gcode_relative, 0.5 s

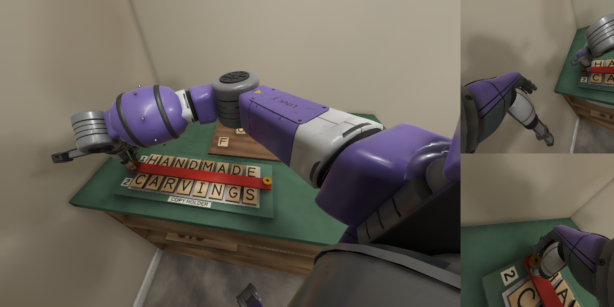R 610 -10 53, -1 1 -100, 97 -23 -1, 19, tips 13 29 124, 24 63 125, 6 62 125, -10 40 65. L 445 221 247, 0 0 -100, -100 0 0, 96, tips 15 12 123, 21 -106 124, 4 -106 125, -13 -107 122. Base. Head -40 47. Camera 153 -51 446, 52 -44 -73, -64 -76 0

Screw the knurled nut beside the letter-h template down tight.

T1 G91 G1 X-1.1 Y0.5 Z-0.3 A-0.4 B-0.4 C-40.5 S2.2
T1 M100 (thumb) 3.2 7.6 -4.2
T1 M100 (index) -0.3 -3.7 -2.5
T1 M100 (middle) -0.6 -4.5 -2.8
T1 M100 (ring) 0.0 0.1 -4.1
